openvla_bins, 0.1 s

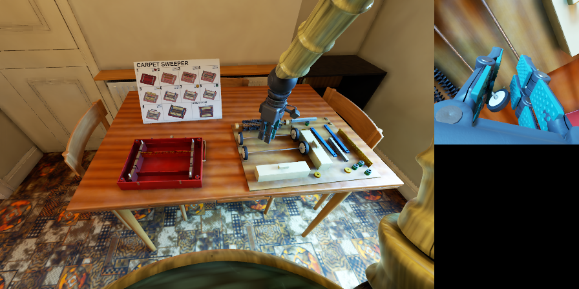R 198 -38 724, -1 71 70, -67 52 -53, 23. Base. Head -8 44. Camera 1372, 0 -71 -70

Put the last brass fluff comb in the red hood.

147 128 130 128 135 135 62 128 128 128 128 128
